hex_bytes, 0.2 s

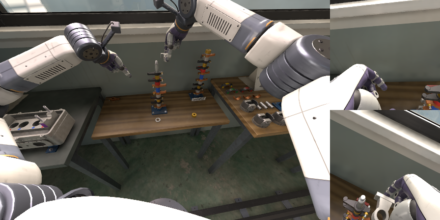R 8 196 549, -26 97 -4, -13 0 99, 33, tips 15 13 124, 15 78 125, 7 45 62, -10 42 56, -22 42 51. L -183 256 500, 44 87 23, 47 0 -88, 24, tips 16 -20 125, 15 -74 125, 6 -44 74, -10 -40 66, -22 -39 60. Base. Head 12 46. Camera 578, 0 72 69, 100 0 0

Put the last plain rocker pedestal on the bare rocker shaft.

9798E8825800800800D05800800800800800800800800800800800800800800800800800800800800800BEB800800800800800800800800800800800800800800800800800800800800
